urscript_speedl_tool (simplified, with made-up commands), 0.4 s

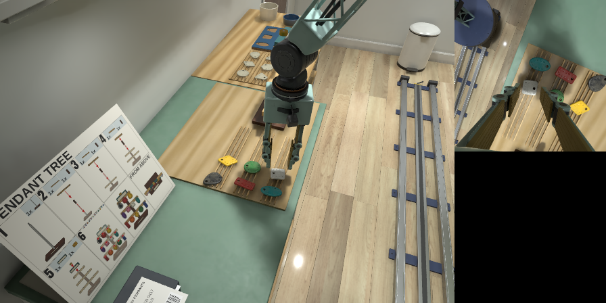R 155 723 745, 0 100 0, -99 0 11, 51. Base. Camera 1656, 0 68 73, 100 0 0

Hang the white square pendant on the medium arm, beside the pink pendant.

speedl(in_tool([-0.001, -0.001, 0.019, 0.00, 0.00, 0.03]), a=5)
rq_move(181)
set_base([0.000, 0.000, 0.000])
